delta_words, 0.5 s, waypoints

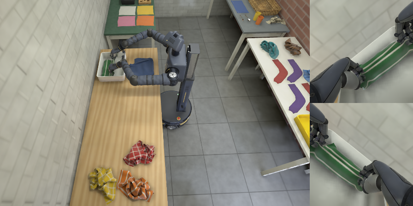R -479 1345 1450, -27 96 -9, -95 -28 -15, 0, tips 18 47 121, 22 61 126, 4 57 124, -12 54 122, -28 56 109. L -471 1343 1256, -27 96 7, 96 28 -7, 0, tips 19 -48 121, 21 -62 126, 4 -55 124, -12 -52 122, -28 -54 109. Base. Camera 1423, -1 85 53, 100 1 0

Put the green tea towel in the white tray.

R right 38 down 38 away 2 ccw 1 tipright 7t500516492i499484494m501495498r500500500l500501500 L right 38 down 40 away 2 cw 1 tipright 7 open 1t500483491i499519493m500504498r500499500 B500500499
